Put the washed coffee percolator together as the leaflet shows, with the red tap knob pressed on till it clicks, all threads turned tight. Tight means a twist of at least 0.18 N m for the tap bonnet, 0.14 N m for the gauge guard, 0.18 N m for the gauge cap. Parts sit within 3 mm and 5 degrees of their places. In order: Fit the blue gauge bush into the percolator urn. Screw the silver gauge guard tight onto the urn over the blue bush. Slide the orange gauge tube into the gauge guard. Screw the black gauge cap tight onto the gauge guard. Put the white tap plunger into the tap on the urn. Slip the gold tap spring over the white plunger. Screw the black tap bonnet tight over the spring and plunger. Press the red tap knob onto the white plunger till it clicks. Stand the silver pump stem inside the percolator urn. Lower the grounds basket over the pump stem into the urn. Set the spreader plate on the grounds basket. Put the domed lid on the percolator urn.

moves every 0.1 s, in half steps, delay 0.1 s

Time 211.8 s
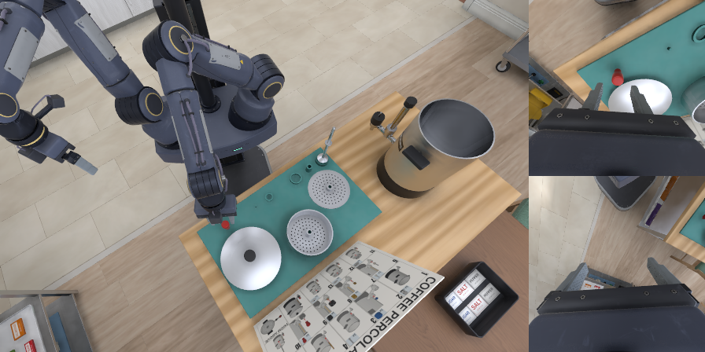C565 R371647328500600500591500458110e374581406 L461697300501599483600500506050e444601376

hold
L502496502
hold
L502498502
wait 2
L502516502
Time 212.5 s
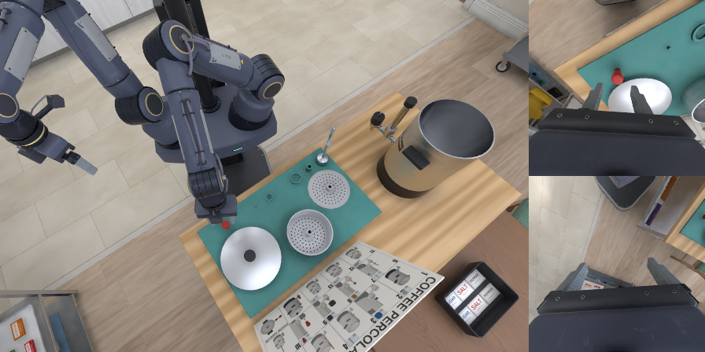C565 R371647328500600500591500458110e374581406 L461697300501599483600500506050e444600376

L502534502
L502540504
L502536504
L502532504
L502528502
